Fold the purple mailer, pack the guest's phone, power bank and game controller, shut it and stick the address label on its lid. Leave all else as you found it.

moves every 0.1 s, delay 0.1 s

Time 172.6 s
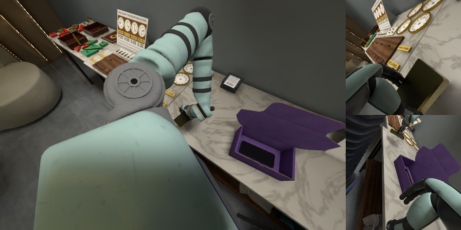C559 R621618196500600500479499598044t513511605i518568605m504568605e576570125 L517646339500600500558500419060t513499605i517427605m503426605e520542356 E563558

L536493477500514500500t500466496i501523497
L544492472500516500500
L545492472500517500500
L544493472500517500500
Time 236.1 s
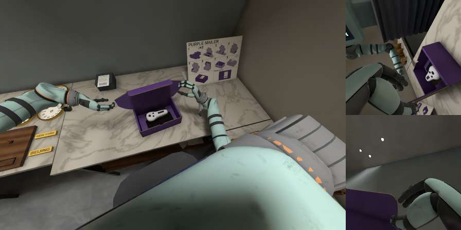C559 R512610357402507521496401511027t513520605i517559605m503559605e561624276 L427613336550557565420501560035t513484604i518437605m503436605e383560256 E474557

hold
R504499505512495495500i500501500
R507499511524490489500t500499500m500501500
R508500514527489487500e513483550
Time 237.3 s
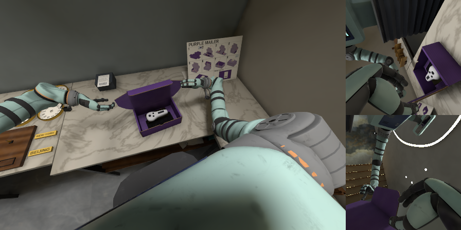C559 R517612364403525506475416451030t513518605i517560605m503560605e558614305 L427613336550557565420501560035t513484604i518437605m503436605e383560256 E474557

R521493521503516481500t500497500i500503500m500503500
R525492523504518478500 L501499498
R526493521507515477500t500498500e505495508 L501499497
R525494516512505478500e512489514
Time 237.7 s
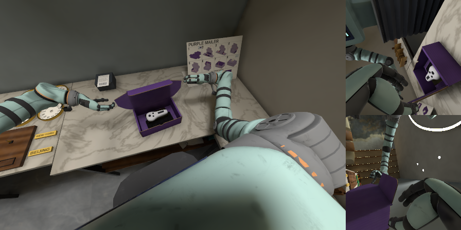C559 R526610374418550527443431456034t513516605i517563606m503563605e561613306 L427614336550557565420501560035t513484604i518437605m503436605e383560255 E474557

R521496510515495481500 L500499498
R513498503517486487500e528482516 L500499498501500501500
R505500498518480492500e531481514 L501499498
R498502495517478495500e525480514 L501498498
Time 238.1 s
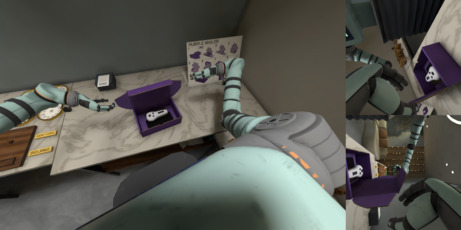C559 R534610378428561532436459434035t513515605i517563606m503563605e572605313 L427614335549557566420500560035t513484604i518437605m503436605e382560255 E474557

R493502494517477497500e516480515 L500498497
R488502495517477498500e510478517
R485503496516477498500e505477518 L500499498
R482503498516477497500e499477520 L500499498
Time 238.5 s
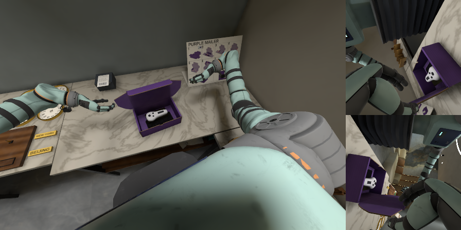C559 R529612376421557521464483408035t513515605i517563606m503563605e577596320 L427614335549557566420500560035t513484604i518437605m503436605e382560254 E474557

R481503499516478497500e494479520 L500499497
R489501499510487499500e494487512
R497499499503496500500e497495504
hold
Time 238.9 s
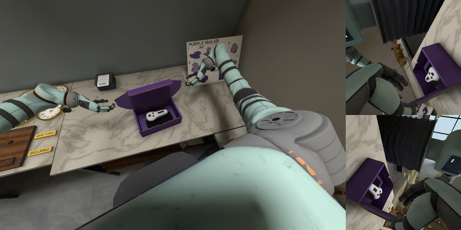C559 R524614375418557510488501401035t513515605i517563606m503563605e576590324 L427614334549557566420500560035t513484604i518437605m503436605e382560254 E474557

hold
hold
hold
R499498499
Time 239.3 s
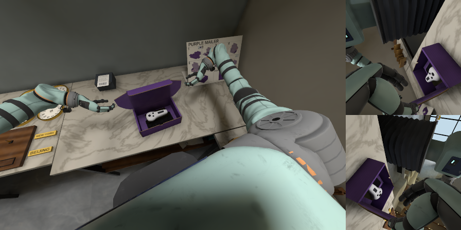C559 R523614376418557510488501401035t513515605i517563606m503563605e576590325 L427614335549557566420500560035t513484604i518437605m503436605e382560254 E474557

R498498499
hold
hold
hold
R490505500 L506505507501500500500
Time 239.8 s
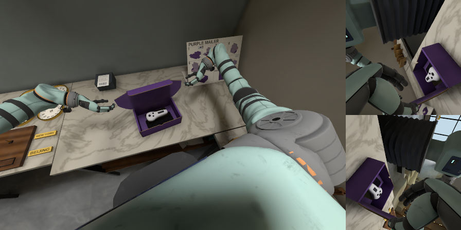C559 R523613376418557510488501401035t513515605i517563606m503563605e576590325 L427614334549557566420500560035t513484604i518437605m503436605e382560254 E474557

R480512501 L512512515
R477514502 L514515517
R478513502t500503500i500498500m500497500 L513514516t500498500i500503500m500502500
R487507500t500506499i500496499m500498499 L508507509t500497500i500502500m500501500
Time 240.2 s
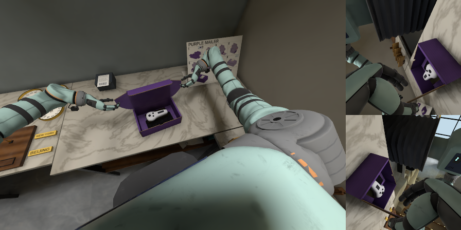C559 R515619377418557510488500401035t513515605i517563606m503563605e567592326 L432619341550557566420500560035t513484604i518437605m503436605e389565262 E474557

Rt500503500i500497500m500498500 L503501501t501491499i500506499m500502500
R501498497501501499500t500502500 L501498497t500496500i500503500m500504500
R501498497t501507499i500496500m500498500 L501498496500499500500m500501500
R500498498500501500500t500503500m500496500 L501498497500498500500t500493498i500506499m500503499
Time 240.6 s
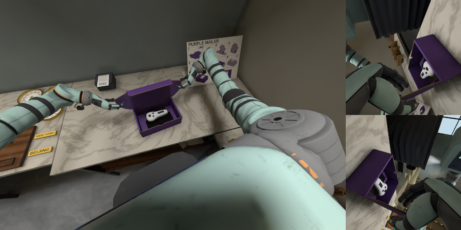C559 R513621377419557511488501401029t513519604i517560605m503561605e567593325 L433621342549557566420499560026t513479604i518441605m503439605e390566262 E474557

Rt500504500i500495500m500495500 Lt500497500i500504500m500503500
R500499498i500496500m500495500 Li500504500m500504500
R500498497500501500500t500503500i500496500m500495500 L500499498t500500501i500502501m500503501
Rt500503500i500496500m500495500 Lt500498501i500504501m500504501
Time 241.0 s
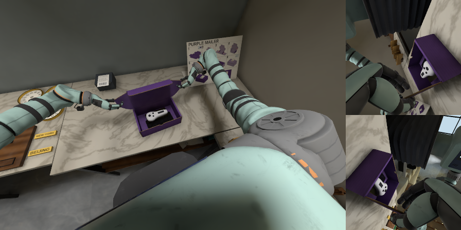C559 R513621376419557511487501401018t513524604i517554605m503556605e567594325 L433621342548557567419499559019t513476604i518446605m504443605e389566261 E474557

Rt500503500i500495500m500495500 L501498497500499500500i500504500m500504500
Rt500503500i500495500m500495500 Lt500496500i500505500m500505500
R501499497500501500500t500504500i500495500m500495500 L500498498t500495500i500506500m500505500
Ri500495500m500495500 L500498498500499500500t500495500i500506500m500505500
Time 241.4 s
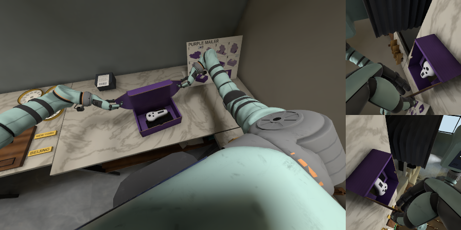C559 R513621376419557512486501401010t513527604i517549605m503550605e568594324 L434621342547557567419499558011t513473605i518450606m504448605e388566261 E474557

R500498496500502500500i500495500m500495500 L502499496500498500500t500495500i500507500m500505500
R499498485500509500500t500499500i500495500m501500500 L511500488501491500500t499500500m500505500
R498499473500517501500t501508497i500496498m501498498 L519500482501483500500t500498499m500501499
R494499467501523501500t502517494i500492495m500496497e507543449 L525498481500477500500t501489497i500505498m500502499
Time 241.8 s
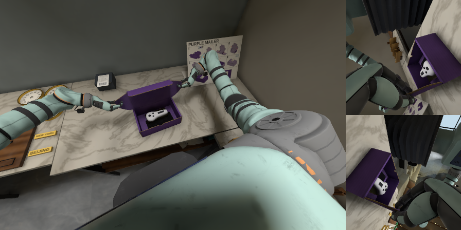C559 R513621372421558520475501403006t513526605i517544606m504547606e572603314 L437621339540557572413499549004t513472605i518457606m504453606e383566253 E474557

R490499468501527501500t502522492i499490494m500494497e495542444 L528498484500473500500t502480493i499509496m500503498
R486501471501527502500i499493496e485537444 L530500489502473499500t503477491i499511494m500505498
R483503473502525503500t502518493 L532502493504476499500m500505498
R485508475504519504500m500498500e480523447 L528508492506481501500i498511495m500504498e511492520
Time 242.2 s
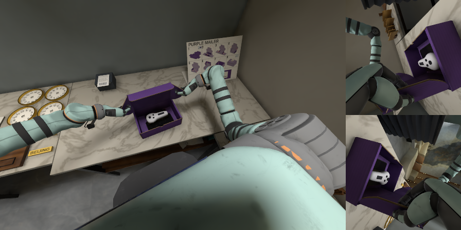C559 R509621361434556551440502420000t513531604i516541603m504543603e567620290 L448622335509556583401499512000t513469604i520459605m504456604e381560254 E474557

R490513477506513505500i501490496e488515451 L523513489507487502500
R497518479508506505500t501515494i501489495e500509456 L517519485509493504500t500479491i495513494
R504522481510502505500e510504463 L512523483510498505500
R506526485511500505500e512501468 L509526486510501505500
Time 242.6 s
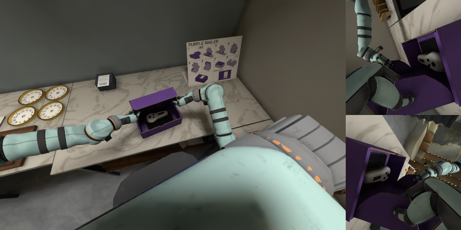C559 R507627352441545567427505432000t516532603i521543605m504542604e567624271 L455628329492545589400495493000t513469604i518458605m503458602e384568255 E474557

R505529488511499504500t498514494m500498498e511499473 L507529489510501505500
R504531490510499504500e511498478 L506530491511501505500
R504529492510499504500t498511496i495492496m500499499e510497484 L505528493510501505500t503485494i499511495m500501500
R502518495t500504499i498497499m500500501e509497492 L503518496506501503500t501495499i500504499m500501500
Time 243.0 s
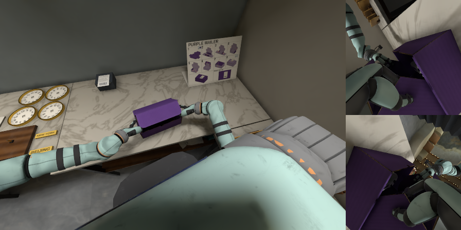C559 R509638347439531573426510434000t516532603i522543605m503542603e571624263 L457637324489531595401490492000t512469604i517457605m503458603e386581249 E474557

Rt501500500i501501500m500501501e508498500 Lt500501500i500499500m500499500
R500501500500499500500i502501500 Lt500501500i500499500
Rt501500500m500501500 L500501501t501500500i500498500m500498500
R500499500 Li500497500m500499500
